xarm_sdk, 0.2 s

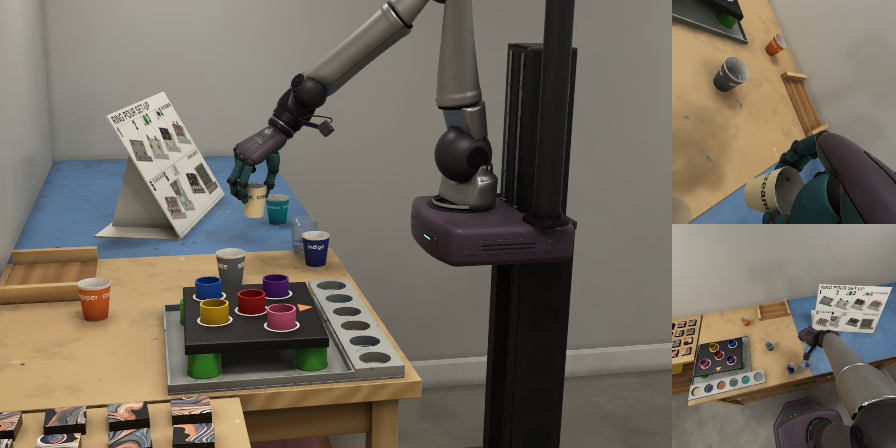R 481 -65 963, 13 -23 -97, 87 50 0, 40, tips 15 17 124, 23 72 125, 6 72 125, -10 41 58, -21 40 53. Base. Camera 686 1822 1399, -19 -95 -25, -98 19 1
arm.set_servo_cartesian([480.5, -65.3, 962.9, 179.9, 15.2, 119.9])
arm.set_gripper_position(353)
arm.move_thumb(15.0, 16.7, 124.4)
arm.move_index(23.5, 71.5, 125.3)
arm.move_middle(6.5, 71.6, 124.6)
arm.move_ring(-10.0, 41.4, 58.1)
arm.move_little(-21.4, 40.4, 52.8)
base.move(0.0, 0.0, 0.0)

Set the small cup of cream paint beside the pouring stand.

arm.set_servo_cartesian([468.9, 5.5, 975.4, 179.8, 15.0, 120.0])
arm.set_gripper_position(220)
arm.move_thumb(15.8, 23.9, 123.6)
arm.move_index(23.2, 67.2, 124.3)
arm.move_middle(6.5, 69.5, 124.1)
arm.move_ring(-9.6, 41.1, 58.4)
arm.move_little(-21.0, 40.3, 52.8)
base.move(-0.1, -0.2, 0.0)
